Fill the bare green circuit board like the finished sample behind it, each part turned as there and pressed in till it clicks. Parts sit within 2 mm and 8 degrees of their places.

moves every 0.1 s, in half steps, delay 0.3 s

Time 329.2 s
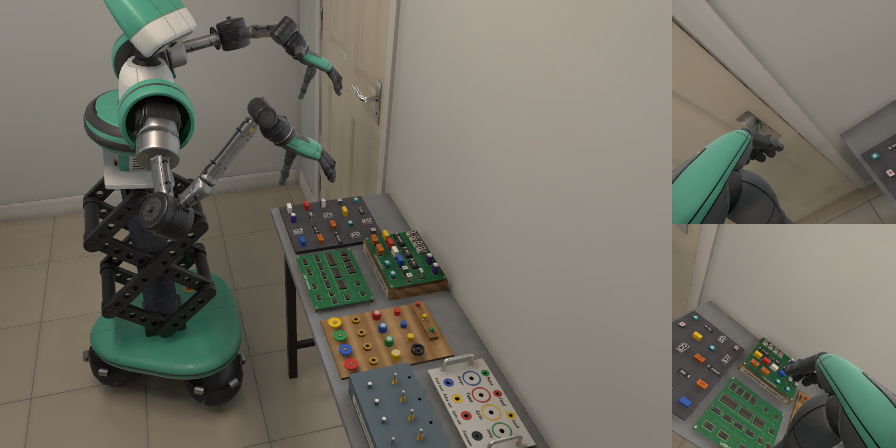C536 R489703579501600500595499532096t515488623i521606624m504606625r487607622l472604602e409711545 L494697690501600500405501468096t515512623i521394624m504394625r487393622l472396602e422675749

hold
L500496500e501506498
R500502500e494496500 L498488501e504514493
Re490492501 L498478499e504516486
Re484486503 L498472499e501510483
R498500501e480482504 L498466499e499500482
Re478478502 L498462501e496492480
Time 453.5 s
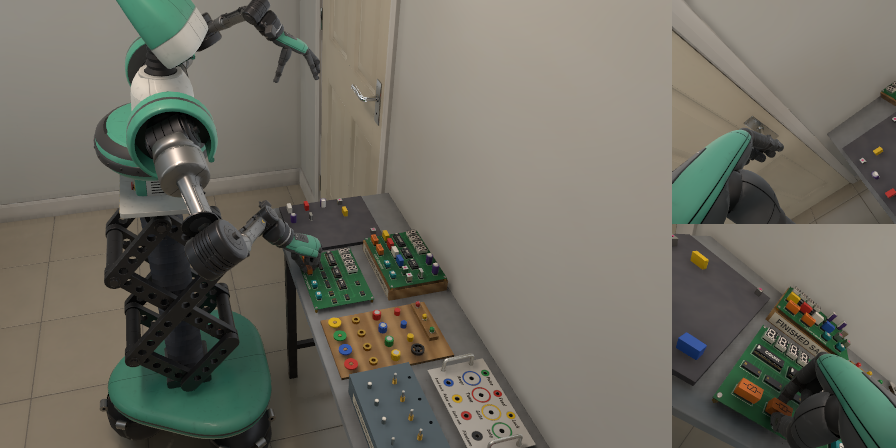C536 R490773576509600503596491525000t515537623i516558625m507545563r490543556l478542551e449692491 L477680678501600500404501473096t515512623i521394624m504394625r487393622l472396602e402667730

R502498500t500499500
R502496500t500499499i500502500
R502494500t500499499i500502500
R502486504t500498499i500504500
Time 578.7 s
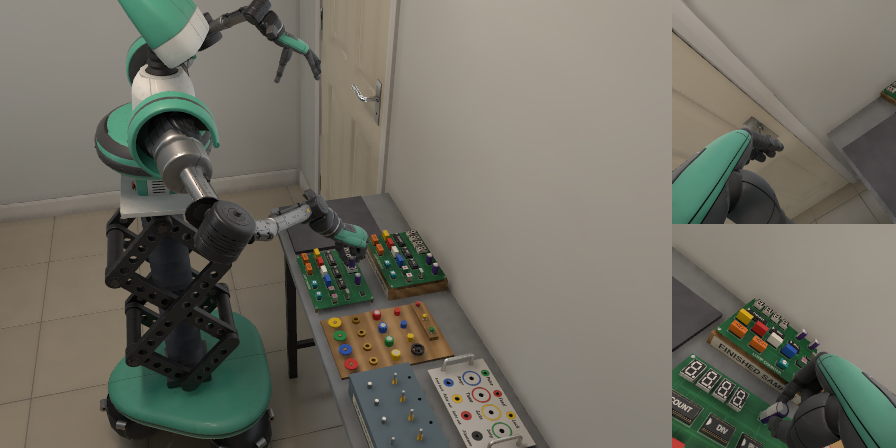C536 R521759565506600503596494529006t515532624i516560626m507545563r490543556l478541551e454679489 L478680678501600500404501473096t515512623i521394624m504394625r487393622l472396602e402667730

R506526488
R502516496
hold
hold
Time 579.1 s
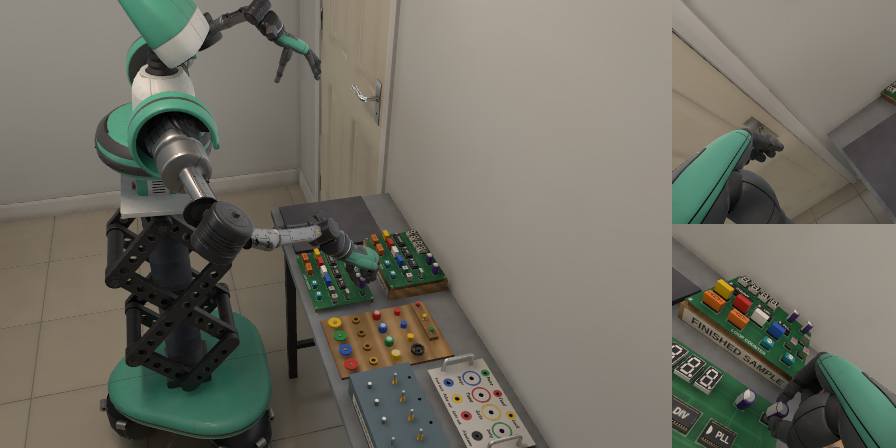C536 R527767556506600503596494529006t515532624i516560626m507545563r490543556l478541551e453680489 L478680678501600500404501473096t515512623i521394624m504394625r487393622l472396602e402667730

hold
R498498502500498502500
R498500502498498504500
R498502502
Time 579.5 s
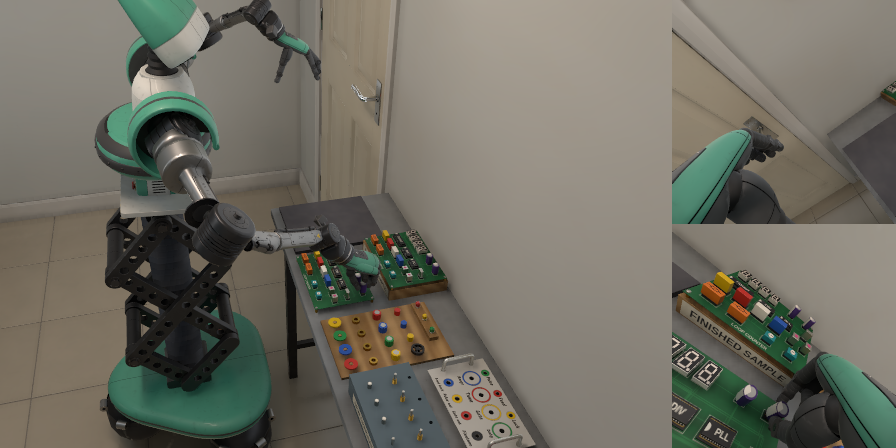C536 R527769555506600503596494528006t515532624i516560626m507545563r490543556l478541551e453681489 L478680678501600500404501473096t515512623i521394624m504394625r487393622l472396602e402667730

R498506500500500502500
R498506500
R500504500
hold
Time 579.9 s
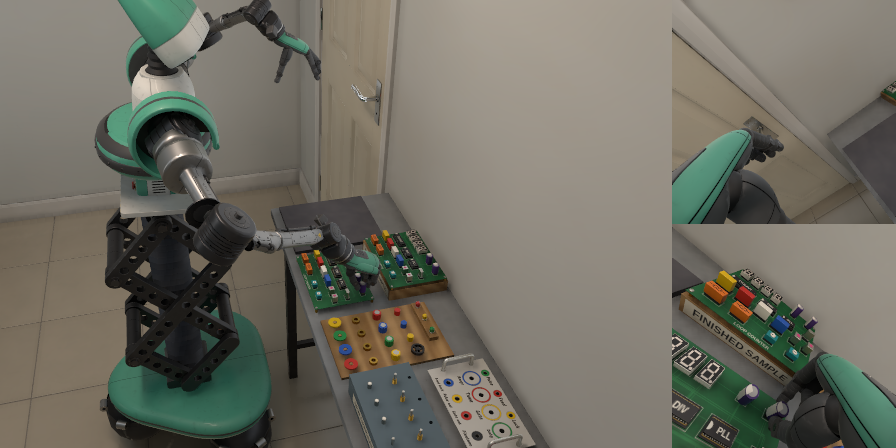C536 R527769555504600502596495529006t515532624i516560626m507545563r490543556l478541551e454681489 L478680678501600500404501473096t515512623i521394624m504394625r487393622l472396602e402667730

R500502500
hold
hold
R500496500
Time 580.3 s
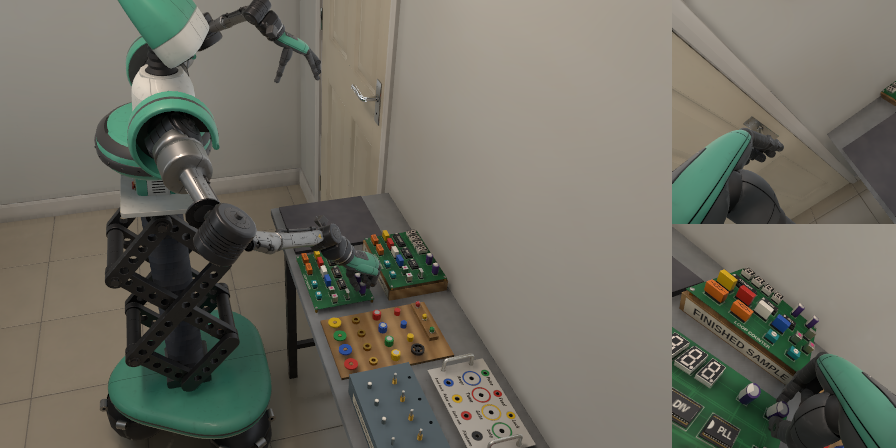C536 R526770555504600502596496529006t515532624i516560626m507545563r490543556l478541551e454682490 L478680678501600500404501473096t515512623i521394624m504394625r487393622l472396602e402667730

R500492500
R500492500
R500498500500500502500
R500502500
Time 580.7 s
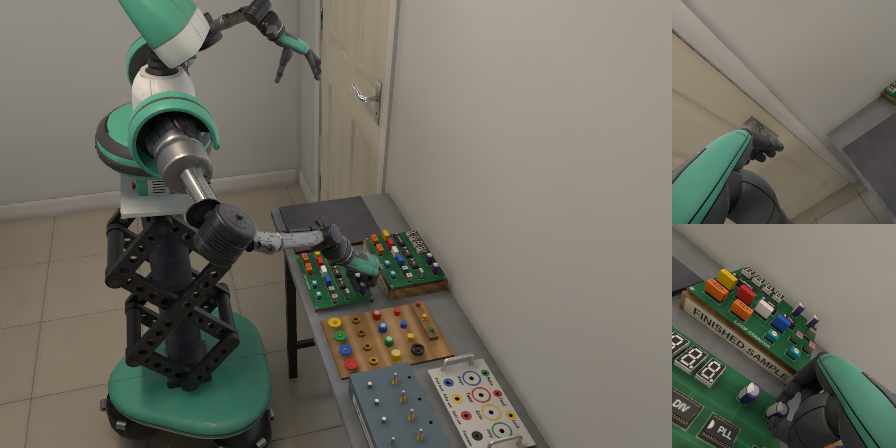C536 R527770555504600502596496529006t515532624i516560626m507545563r490543556l478541551e454682490 L478680678501600500404501473096t515512623i521394624m504394625r487393622l472396602e402667730

R500506500
hold
R498504500t502511497i502489496
hold
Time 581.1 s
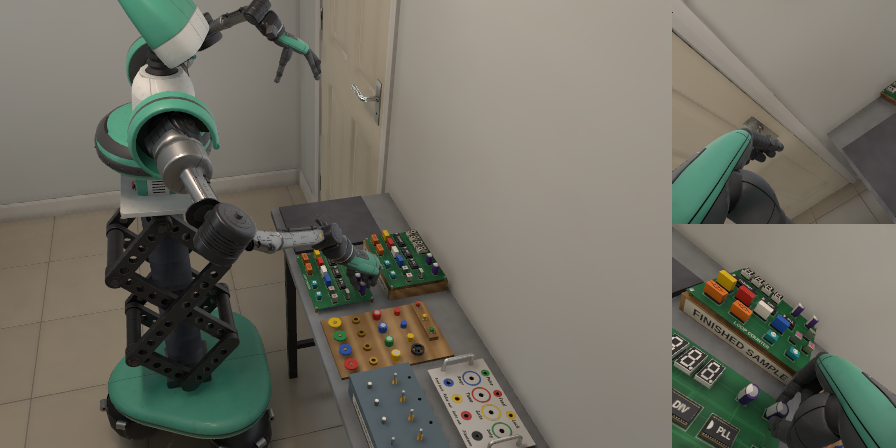C536 R527770555503600502596497529006t515532624i516560626m507545563r490543556l478541551e454681490 L478680678501600500404501473096t515512623i521394624m504394625r487393622l472396602e402667730

hold
R500500500
hold
hold
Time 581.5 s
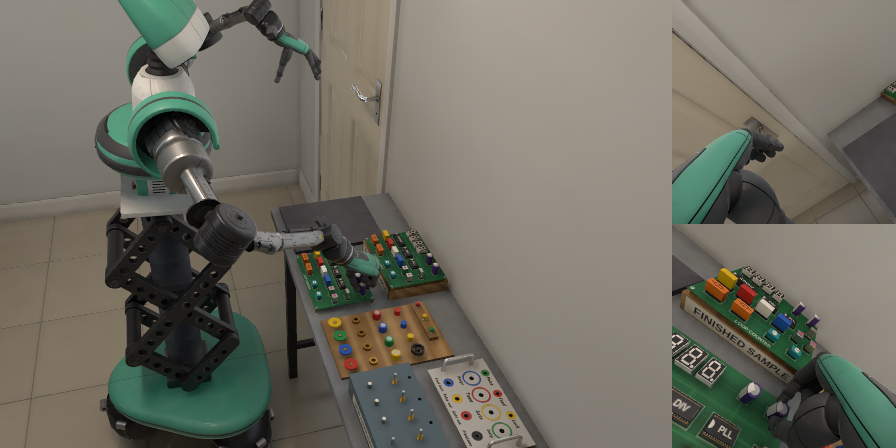C536 R527770555503600502596497529006t515532624i516560625m507545563r490543556l478541551e454682490 L478680678501600500404501473096t515512623i521394624m504394625r487393622l472396602e402667730

R498506498t503520493i503480492m500499501r500499501l500500501
R498514498t505531486i506470485
R496520498t505534484i507467483r500500501e506502504
R496524496t505534484i507467482r500501500
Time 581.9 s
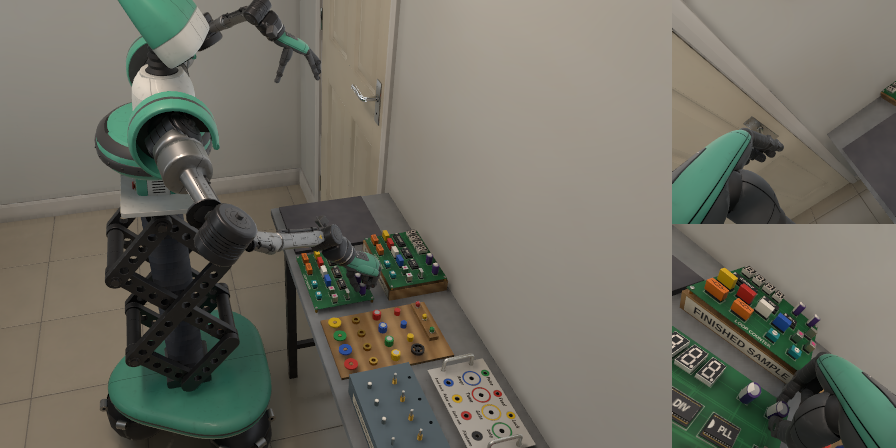C536 R527770555503600502596497529006t515532624i516560625m507545563r490543556l478541551e454682490 L478680678501600500404501473096t515512623i521394624m504394625r487393622l472396602e402667730

R496528496l501500499
R496530496t504533484i507466482m500501499
Rr500500499
R496528496
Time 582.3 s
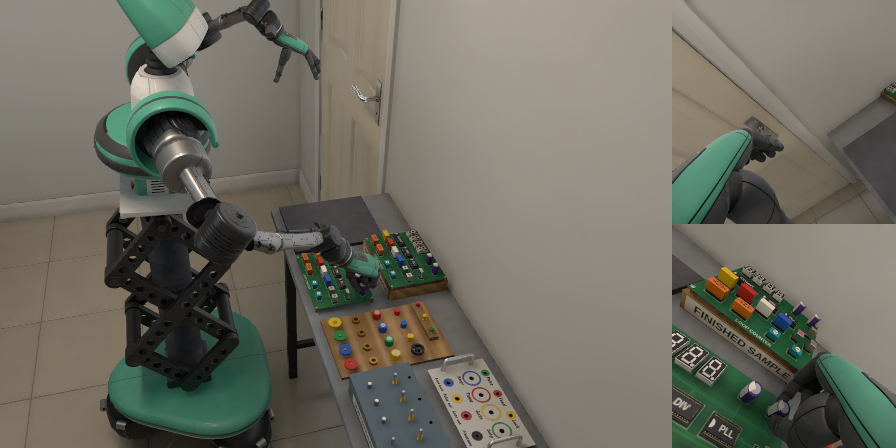C536 R526771555504600503595495529003t515534623i516559625m507544563r490543557l478541552e454682490 L477680678501600500404501473096t515512623i521394624m504394625r487393622l472396602e402667730

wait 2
R498512498t502517494i503482493
R498500500t500500501i500499500
R500498500t500499500i500501500
R500498500t500499500i500501500
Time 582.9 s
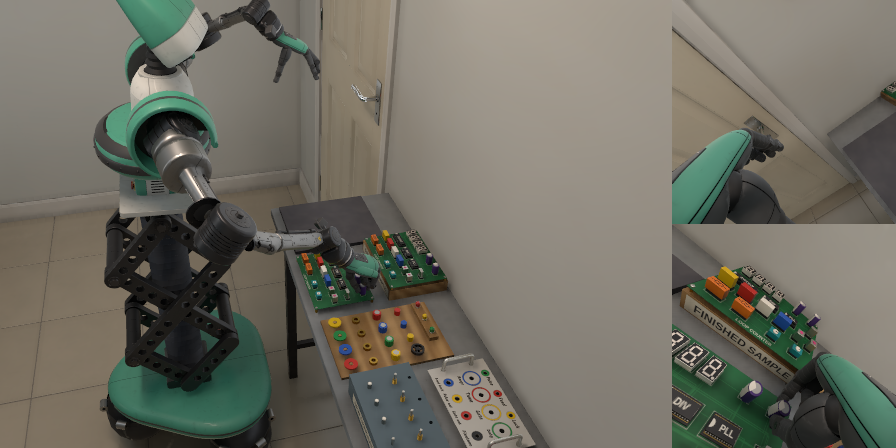C536 R526772555504600503595495529004t515534623i516559625m507545563r490543556l478541551e454682490 L477680679501600500404501473096t515512623i521394624m504394625r487393622l472396602e402667730

R498496500t500499499i500502499
R498494500t500498499
R500488500t500497500i500503500
R500478500t500497500i500504500m500500501r500500501l500500501
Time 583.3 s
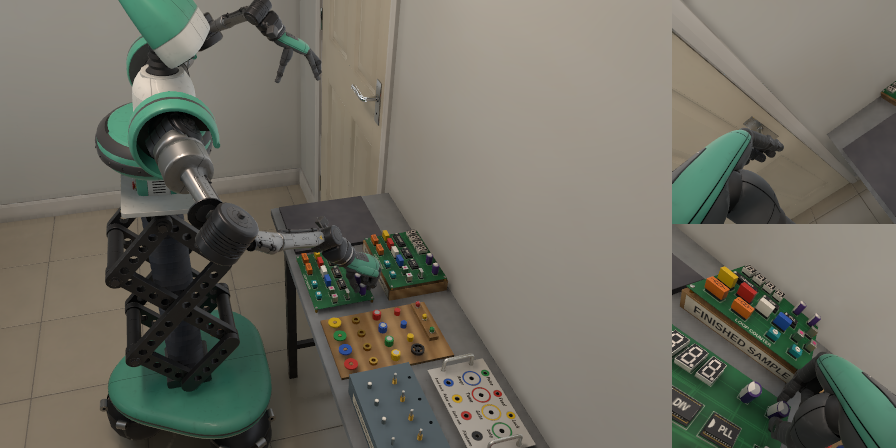C536 R527771555503600502596497529008t515531624i515562625m507545563r490543556l478541551e454681490 L478680678501600500404501473096t515512623i521394624m504394625r487393622l472396602e402667730

R500466500t500492501i499510501m500499505r500498504l500499501
R500458500t500487501i499514500m500499506r500499503l500498505
R496450500t501488501i500512500m500500506r500498506l500499504
R490442500t500492500m500500506r500499505
